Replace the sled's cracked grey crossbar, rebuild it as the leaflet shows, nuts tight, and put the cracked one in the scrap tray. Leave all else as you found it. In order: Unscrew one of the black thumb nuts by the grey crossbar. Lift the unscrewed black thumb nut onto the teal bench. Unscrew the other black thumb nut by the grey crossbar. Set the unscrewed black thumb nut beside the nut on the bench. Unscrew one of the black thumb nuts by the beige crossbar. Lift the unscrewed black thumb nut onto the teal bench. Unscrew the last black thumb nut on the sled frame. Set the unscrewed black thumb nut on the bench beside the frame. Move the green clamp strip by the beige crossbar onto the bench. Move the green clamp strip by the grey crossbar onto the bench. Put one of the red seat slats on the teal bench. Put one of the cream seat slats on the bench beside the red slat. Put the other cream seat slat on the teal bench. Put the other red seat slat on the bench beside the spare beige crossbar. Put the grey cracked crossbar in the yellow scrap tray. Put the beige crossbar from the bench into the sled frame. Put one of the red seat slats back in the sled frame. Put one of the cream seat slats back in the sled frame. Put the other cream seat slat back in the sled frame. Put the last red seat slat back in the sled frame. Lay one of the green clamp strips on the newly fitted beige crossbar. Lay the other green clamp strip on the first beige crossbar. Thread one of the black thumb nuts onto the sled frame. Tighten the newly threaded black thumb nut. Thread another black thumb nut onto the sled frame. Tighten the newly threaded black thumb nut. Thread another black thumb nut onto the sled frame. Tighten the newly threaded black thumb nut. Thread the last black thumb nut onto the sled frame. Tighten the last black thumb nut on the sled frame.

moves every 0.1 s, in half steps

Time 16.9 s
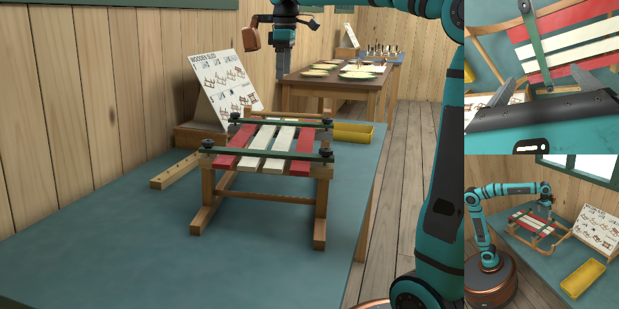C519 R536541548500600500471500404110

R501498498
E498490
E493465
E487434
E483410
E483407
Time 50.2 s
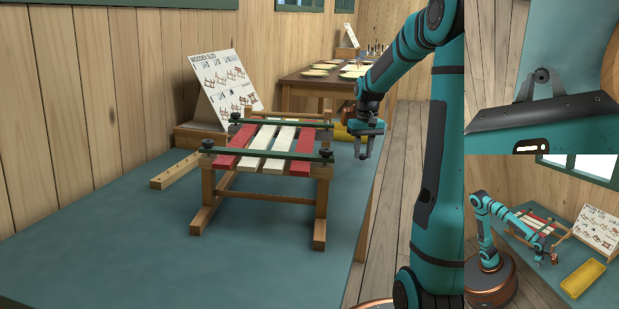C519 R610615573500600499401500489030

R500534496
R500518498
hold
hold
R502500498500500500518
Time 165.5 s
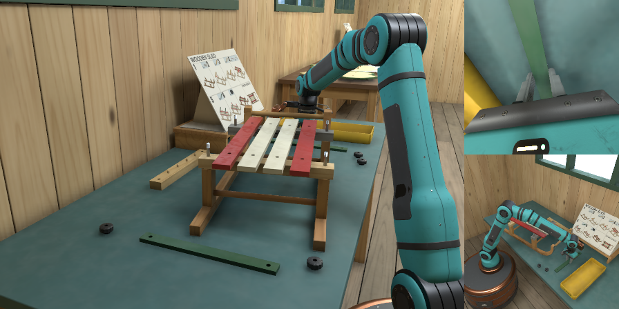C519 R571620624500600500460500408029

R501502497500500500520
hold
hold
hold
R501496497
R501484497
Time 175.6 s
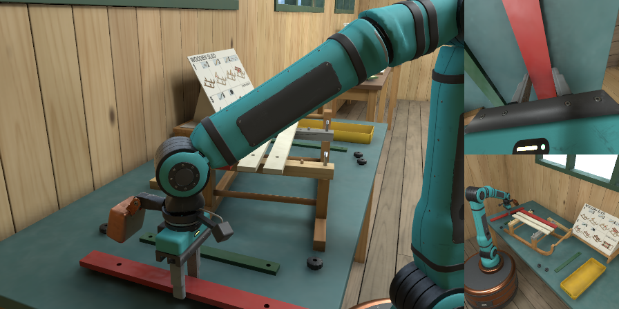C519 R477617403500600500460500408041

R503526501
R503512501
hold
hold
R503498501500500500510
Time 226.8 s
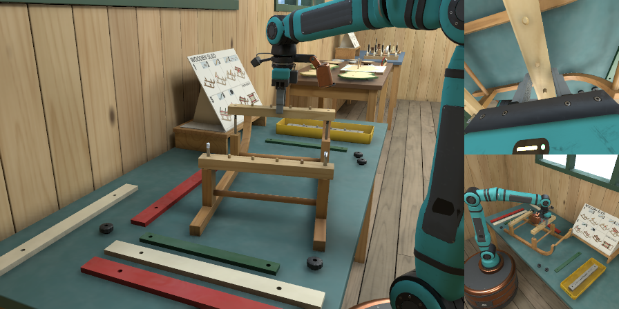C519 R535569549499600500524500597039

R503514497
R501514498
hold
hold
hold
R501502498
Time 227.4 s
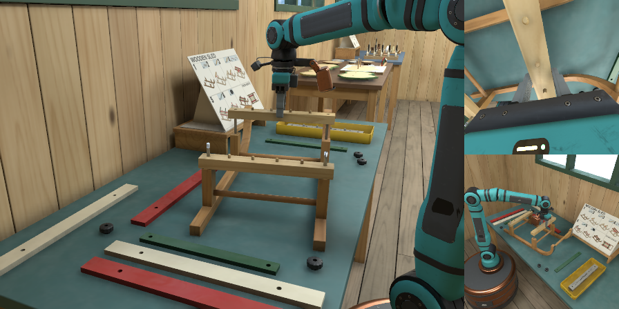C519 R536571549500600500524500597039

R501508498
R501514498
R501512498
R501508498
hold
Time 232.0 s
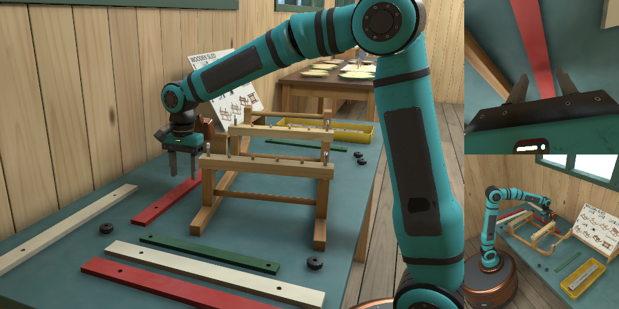C519 R464610521500600500408500540056

R502520499
R502534499
R502540499
R502536499
R502528499
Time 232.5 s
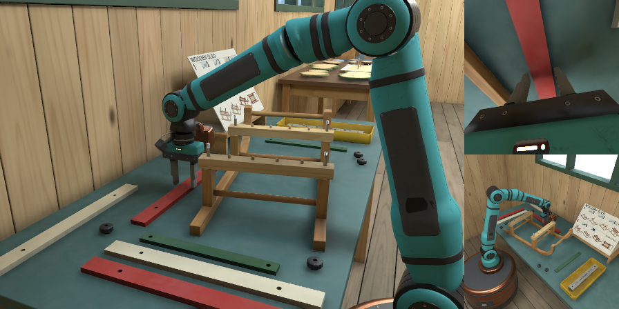C519 R464617521500600500408500540049

R501516497
hold
hold
hold
R502496499500500500460
R502496499500500500460
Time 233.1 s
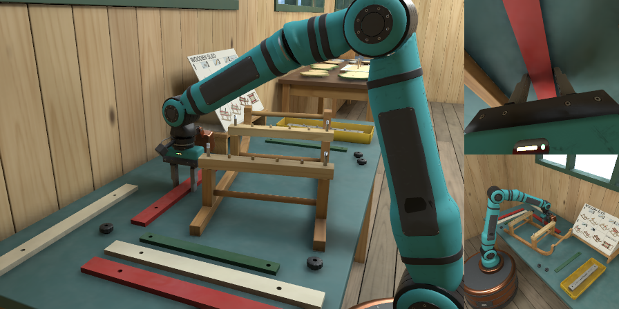C519 R464620521500600500408500540049

R502496499500500500460
R501498497500500500490
R501496497500500500490
R501496497500500500490
hold
R500492500
R500484500
R502472499
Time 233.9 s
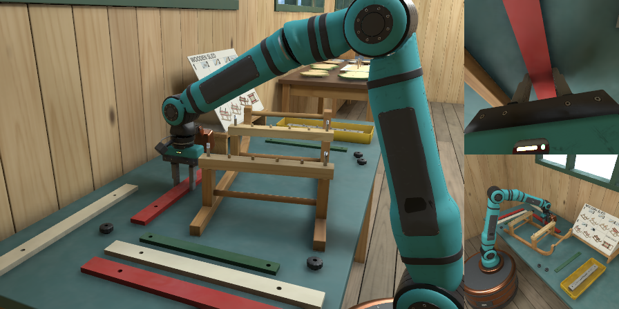C519 R464618521500600500408500540041

R501462497
R501460497
R501468497
R502480499
hold
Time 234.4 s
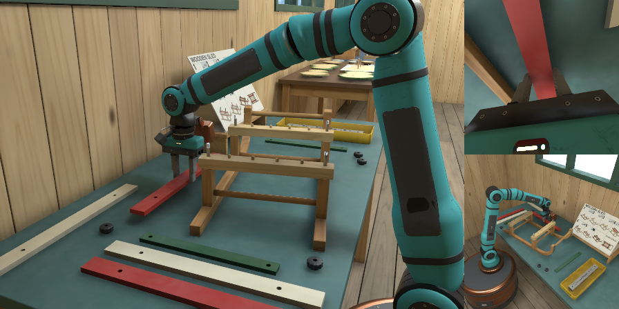C519 R464612521500600500408500540041

hold
hold
R501484497
R501466497
R504438498
R505412498500496500500
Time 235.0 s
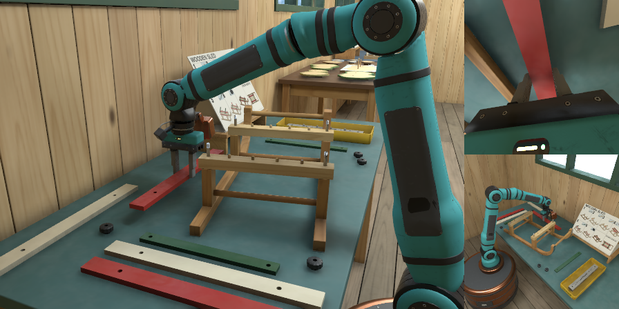C519 R464609521500600500408500540041

R510384498501494502500
R518368497500490500500
R531360496500490500500
R545362495500488500500
R566378492500488500500
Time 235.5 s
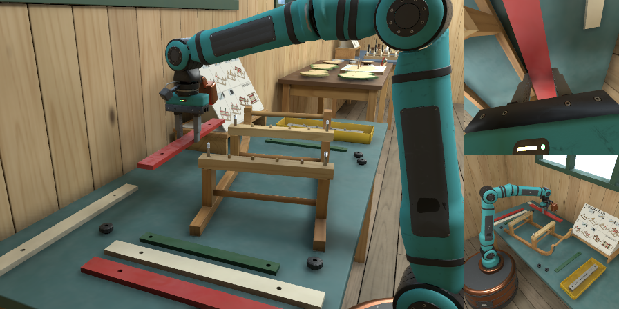C519 R469579521500600500406500534041

R586400491500490500500
R608436489500490500500
R622466489500490500500
R628494487501492498500
R619510488501494498500
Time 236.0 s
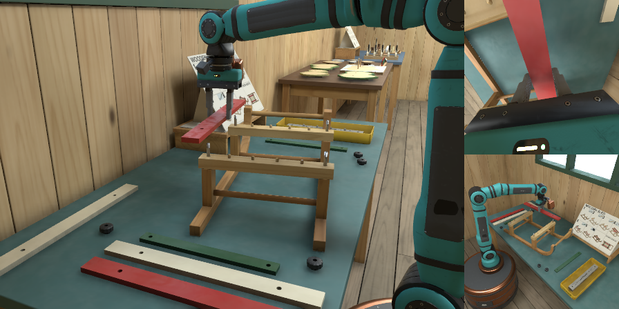C519 R493566519499600500403499526041

R591532490
R558546493
R528548497
R512536497
R503518497
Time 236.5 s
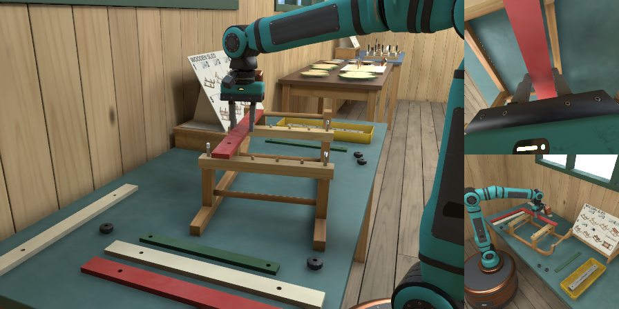C519 R505574518500600500403500524041

R501508498
hold
hold
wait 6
R502498500500502500500
hold
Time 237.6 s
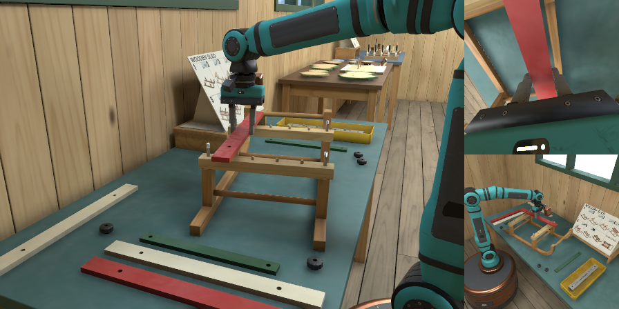C519 R506576517500600500403500525041

R501500498500498500500
R501502498
R501506498
R500510498
R500512498
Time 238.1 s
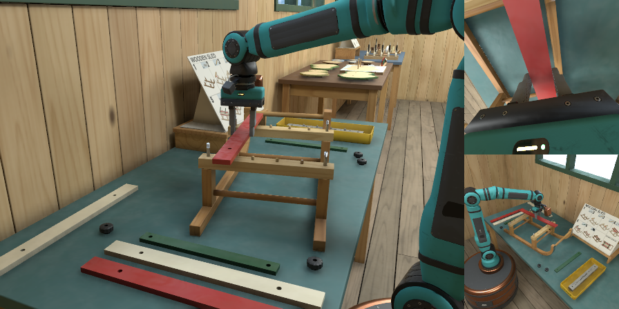C519 R506578517500600500403500524041

R501514498
R502514500
R502510500
R501504498
hold
hold
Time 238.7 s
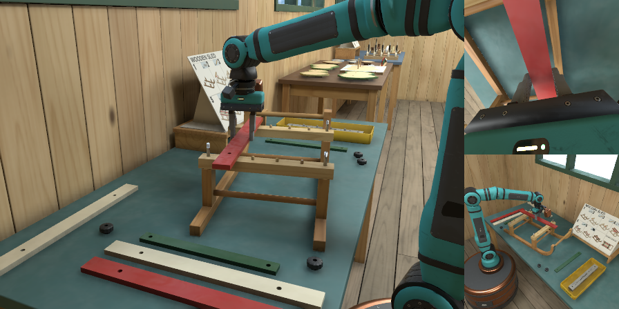C519 R505581517500600500403500524041

R501502498500500500510
R501502498500500500508
hold
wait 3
R502498500
hold
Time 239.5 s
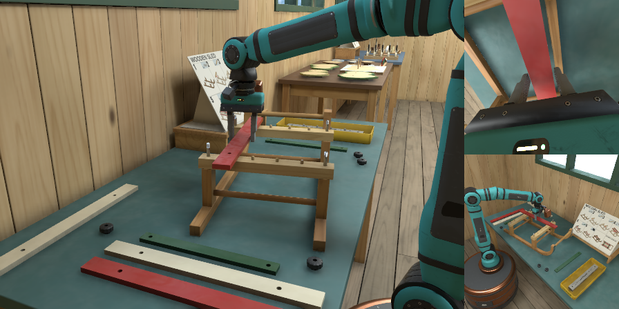C519 R506581517500600500403500524049

R502490500
R501476498
R495460495
R483444490
R458446479
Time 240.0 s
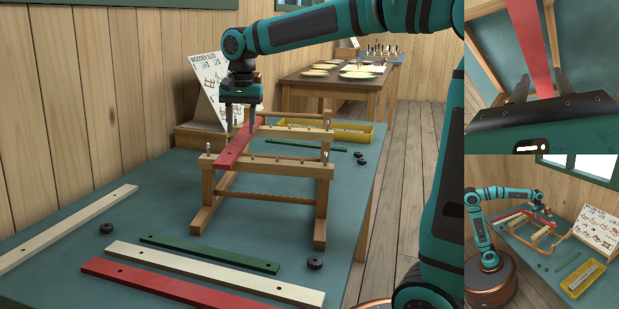C519 R504574517500600500403500524049

R424456465500502500500
R394476452500504500500
R374488443500504500500
R368496437500506502500
R365498436499506502500
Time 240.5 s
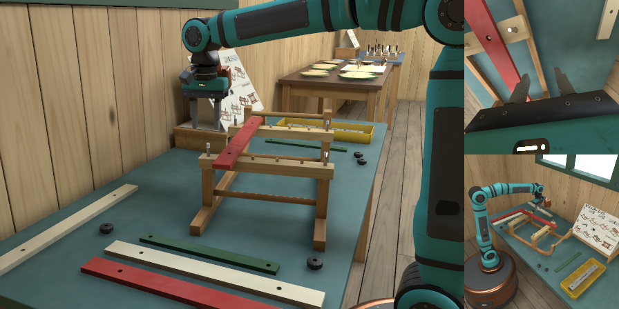C519 R478570505500600501404500527049

R364498435499508502500
R363498437
R362498437500506500500
R361498436498506501500
R362502436499508503500
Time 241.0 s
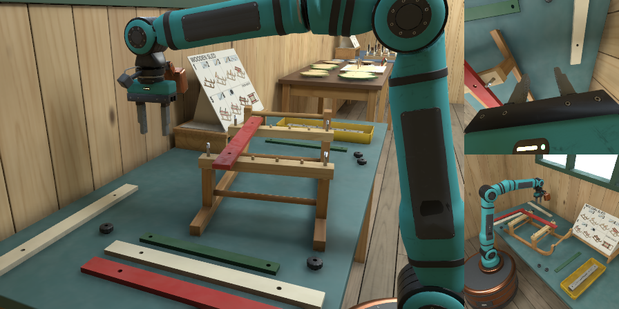C519 R447570491501600500405500532049

R364508437499508503500
R365518438499508503500
R366530440498506501500
R374550442498506501500
R386572447501506502500
